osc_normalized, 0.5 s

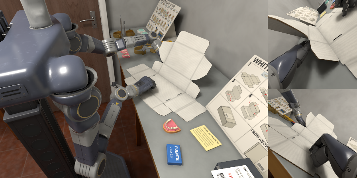R 445 81 10, 63 23 -74, 70 24 67, 0, tips 21 44 81, 17 49 125, 6 44 74, -10 40 66, -22 39 60. L 639 230 -11, 15 -25 -96, -23 93 -28, 30, tips 56 -103 74, 27 -143 97, 4 -154 102, -17 -145 97, -40 -123 85. Base. Camera 108 -594 598, 26 74 -62, 93 -36 -3

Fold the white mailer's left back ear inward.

[-0.002, 0.000, 0.001, 0.000, 0.000, 0.000, 1.00, 0.000, 0.000, 0.000, 0.000, 0.000, 0.000, 0.000, 0.000, 0.000, 0.000, 0.000, 0.000, 0.000, 0.000, 0.000, -0.218, 0.628, 0.071, 0.045, 0.036, 0.063, 0.37, 0.000, 0.000, 0.000, 0.000, 0.000, 0.000, 0.000, 0.000, 0.000, 0.000, 0.000, 0.000, 0.000, 0.000, 0.000, 0.000, 0.000, 0.000]
